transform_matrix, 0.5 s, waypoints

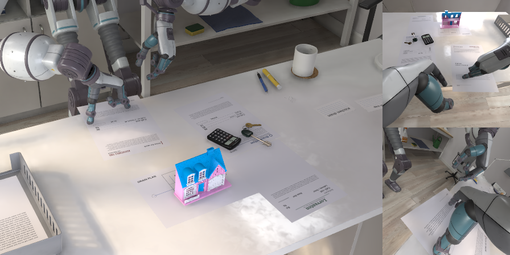R 638 -195 16, 9 1 -100, -22 97 -1, 85, tips 22 -14 151, 21 128 153, 8 54 93. L 557 -30 90, -25 -50 -83, -91 -18 37, 25, tips 22 -27 153, 22 -89 155, 9 -54 93. Camera 2104 -780 1106, -69 42 -59, 49 87 5
right matrix: -0.971 -0.224 0.089 0.638 -0.224 0.975 0.011 -0.195 -0.089 -0.009 -0.996 0.016; gripper: 0.085; thumb: 0.022 -0.014 0.151; index: 0.021 0.128 0.153; middle: 0.008 0.054 0.093
left matrix: 0.334 -0.910 -0.246 0.557 -0.850 -0.179 -0.495 -0.030 0.406 0.375 -0.833 0.090; gripper: 0.025; thumb: 0.022 -0.027 0.153; index: 0.022 -0.089 0.155; middle: 0.009 -0.054 0.093

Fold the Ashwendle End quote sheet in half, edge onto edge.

right matrix: -0.949 -0.305 0.083 0.629 -0.305 0.952 0.011 -0.197 -0.083 -0.015 -0.996 0.014; gripper: 0.079; thumb: 0.021 -0.013 0.152; index: 0.023 0.116 0.156
left matrix: 0.335 -0.910 -0.247 0.557 -0.850 -0.179 -0.495 -0.030 0.406 0.375 -0.833 0.090; thumb: 0.021 -0.026 0.153; middle: 0.008 -0.054 0.093
